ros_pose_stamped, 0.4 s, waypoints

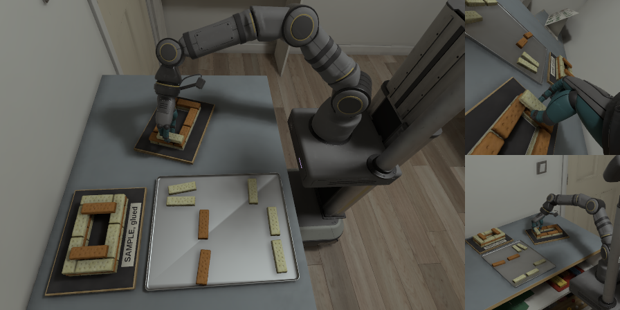R 584 80 60, 1 2 -100, 31 95 2, 10, tips 13 24 104, 13 56 105, 5 38 53. Base. Camera 472 525 631, -9 -54 -83, -100 7 6
pose: {position: {x: 0.5837, y: 0.0803, z: 0.0601}, orientation: {x: 0.156, y: 0.988, z: 0.012, w: 0.001}}
gripper: {position: 0.0104}
thumb: {thumb_x: 0.0128, thumb_y: 0.0239, thumb_z: 0.1041}
index: {index_x: 0.0129, index_y: 0.0563, index_z: 0.1053}
middle: {middle_x: 0.0052, middle_y: 0.0375, middle_z: 0.0527}
base: {forward: 0.0000, left: 0.0000, turn_left: 0.000}

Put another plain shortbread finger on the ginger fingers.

pose: {position: {x: 0.5837, y: 0.0803, z: 0.0541}, orientation: {x: 0.156, y: 0.988, z: 0.012, w: 0.001}}
gripper: {position: 0.0127}
thumb: {thumb_x: 0.0130, thumb_y: 0.0227, thumb_z: 0.1041}
index: {index_x: 0.0136, index_y: 0.0587, index_z: 0.1054}
